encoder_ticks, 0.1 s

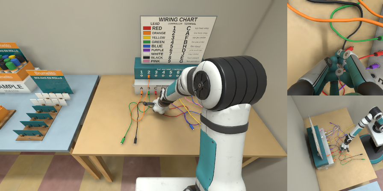R joints -8 22 122 17 15 45, 586 97 852, 36 13 -92, 58 -80 11, 16, tips 0 25 105, 12 -4 147, 6 10 146, 4 -11 124, 23 10 79. Torso joints 608. Base. Head 0 45. Camera 23 187 1557, 71 0 -71, 0 -100 0
1953,2299,3432,2247,2218,2560,16,0,25,105,12,-4,147,6,10,146,4,-11,124,23,10,79,608,0,0,2048,2049,2560

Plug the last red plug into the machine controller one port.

1954,2298,3432,2243,2220,2563,24,0,28,99,10,3,145,7,9,147,13,-16,112,21,7,92,608,0,0,2048,2048,2560
